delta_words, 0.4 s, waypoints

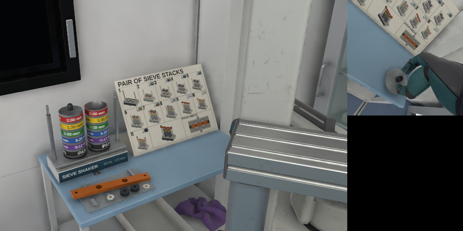R 272 766 1303, 0 100 0, -55 0 84, 40, tips 15 20 122, 23 75 123, 6 75 123, -8 31 78, -18 32 70. Base. Camera 814, 1 45 89, 100 -2 0

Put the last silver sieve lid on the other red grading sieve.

R down 19 away 1 tipaway 0t500500500i500501500m500500500r500500499l500500501 B500500499
